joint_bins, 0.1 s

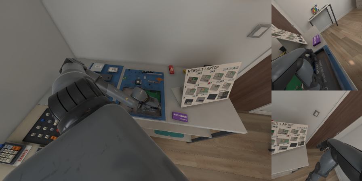R joints 59 74 -26 98 -108 87 -149, 581 -242 430, 0 0 -100, 100 0 0, 96, tips 17 -13 122, 29 106 123, 6 107 125, -18 107 121. L joints 6 76 -61 128 12 -27 41, 382 177 18, 2 -2 -100, -74 67 -3, 27, tips 17 -17 107, 27 -77 109, 6 -44 75, -13 -40 67. Torso joints 738. Base. Head 48 55. Camera 98 53 662, 39 43 -82, 74 -68 0

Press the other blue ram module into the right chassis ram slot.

128 128 128 128 128 128 128 255 128 128 128 128 128 128 128 128 128 128 128 128 128 128 128 128 128 128 128 73 128 128 128 128 128 128 128 128 128 128 128 128 128 128 128 128 128 128
